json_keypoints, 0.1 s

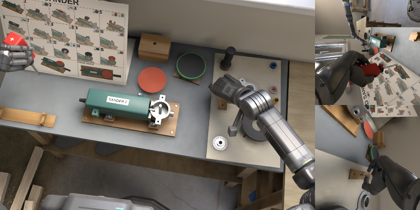R 574 -246 41, 38 -17 -91, 41 91 0, 8, tips 18 30 106, 18 63 108, 6 44 74, -10 40 66, -21 39 59. L 499 372 252, 67 -24 -71, 34 94 0, 36, tips 15 -21 124, 21 -72 125, 4 -72 125, -13 -72 121, -27 -88 110. Base. Camera 72 -94 1143, 36 5 -93, 16 -99 0
{"right": {"points": [528.0, -225.9, 149.4, 568.5, -259.2, 40.5, 579.9, -233.7, 40.6], "thumb": [17.7, 30.4, 106.3], "index": [18.2, 63.0, 108.2], "middle": [6.3, 43.7, 73.9], "ring": [-10.2, 40.4, 65.8], "little": [-21.3, 39.2, 59.3]}, "left": {"points": [418.7, 401.1, 336.5, 507.9, 398.5, 251.5, 489.2, 346.2, 251.6], "thumb": [15.1, -21.2, 124.2], "index": [21.5, -71.7, 125.2], "middle": [3.6, -71.9, 124.9], "ring": [-12.7, -71.8, 121.4], "little": [-27.1, -87.6, 109.7]}, "base": [0.0, 0.0, 0.000]}

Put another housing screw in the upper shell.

{"right": {"points": [527.9, -225.4, 146.4, 568.2, -259.0, 37.6, 579.9, -232.9, 37.6], "thumb": [17.6, 30.1, 107.0], "index": [18.2, 63.0, 108.1], "middle": [6.3, 43.6, 74.0], "ring": [-10.3, 40.6, 65.7], "little": [-21.0, 39.1, 59.3]}, "left": {"points": [417.8, 401.2, 337.5, 504.7, 391.6, 252.7, 491.0, 353.3, 252.8], "thumb": [17.4, -62.2, 108.2], "index": [20.7, -47.8, 118.0], "middle": [3.9, -57.4, 119.3], "ring": [-12.0, -66.2, 120.4], "little": [-27.0, -87.7, 109.9]}, "base": [0.0, 0.1, 0.000]}
